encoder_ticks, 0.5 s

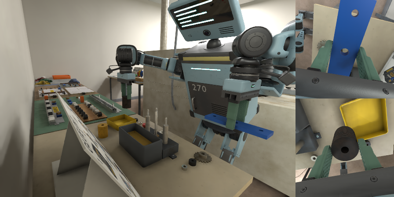R joints 127 45 -99 102 101 -89 56, 496 -226 188, 0 1 -100, 1 -100 -1, 48. L joints 132 62 -100 115 -78 92 -38, 439 301 207, 2 -1 -100, 100 -2 2, 44. Torso joints 445. Base. Camera 874 472 369, -58 -78 -24, -80 59 2
3498,2559,919,3209,3200,1033,2682,48,3555,2748,914,3355,1159,3100,1613,44,445,0,0,2048

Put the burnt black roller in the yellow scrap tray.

3430,2646,878,3198,3130,1093,2585,37,3551,2748,912,3356,1157,3096,1613,33,448,0,0,2048
